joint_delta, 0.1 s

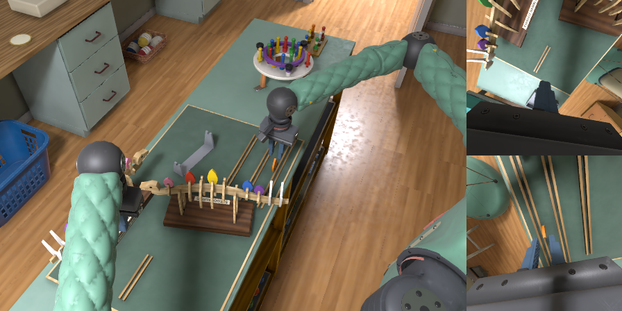R joints 88 38 -92 117 -94 88 -30, 655 -60 99, 0 0 -100, 94 34 0, 20. L joints 100 78 -86 116 98 -102 -11, 629 486 273, 0 0 -100, -77 -64 0, 0. Torso joints 560. Camera 77 653 1069, 50 -46 -73, -67 -74 0

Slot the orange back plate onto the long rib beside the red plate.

R499500499500499500500500
